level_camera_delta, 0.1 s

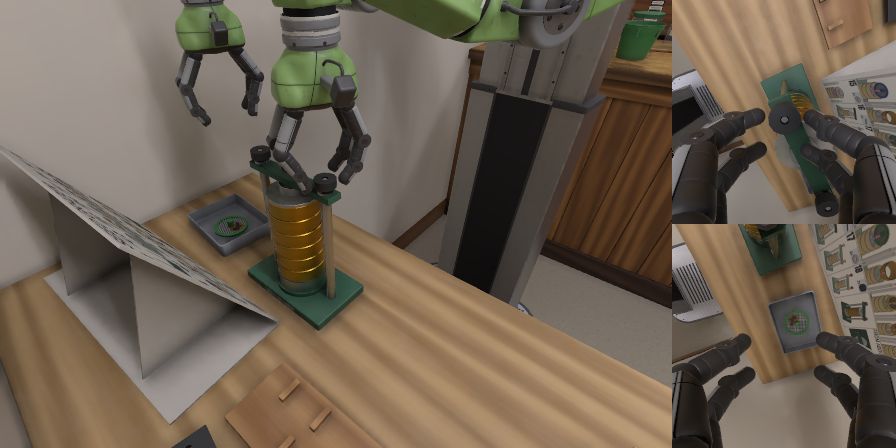R -188 202 589, 0 100 0, -88 0 -47, 60, tips 18 -38 147, 18 38 147, -18 38 147, -18 -38 147. L -27 226 409, 0 100 0, -93 0 -37, 35, tips 19 26 147, 18 -26 147, -18 -25 146, -18 25 146. Camera 464, -2 60 80, 100 3 0

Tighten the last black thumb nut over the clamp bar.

R500500500500500500501t500500500i500500500m500500500r500499500 L492500495499438500501t500500500i500500500m500500500r500500500
